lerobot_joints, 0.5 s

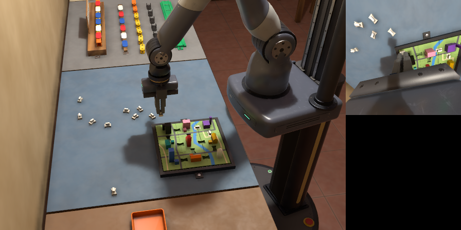R joints 8 38 107 0 35 93, 428 -52 933, 0 0 -100, -98 18 0, 5. Torso joints 589. Base. Camera 753 916 1768, -27 -71 -64, -93 36 -1
{"j1.pos": 8.0, "j2.pos": 38.2, "j3.pos": 106.7, "j4.pos": -0.4, "j5.pos": 35.0, "j6.pos": 92.5, "grip.pos": 4, "t1.pos": 588.8, "forward.pos": 0.0, "left.pos": 0.0, "turn_left.pos": 0.0}

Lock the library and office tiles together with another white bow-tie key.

{"j1.pos": -3.0, "j2.pos": 38.9, "j3.pos": 107.2, "j4.pos": 0.6, "j5.pos": 33.7, "j6.pos": 104.5, "grip.pos": 0, "t1.pos": 588.8, "forward.pos": -0.1, "left.pos": 0.0, "turn_left.pos": 0.0}
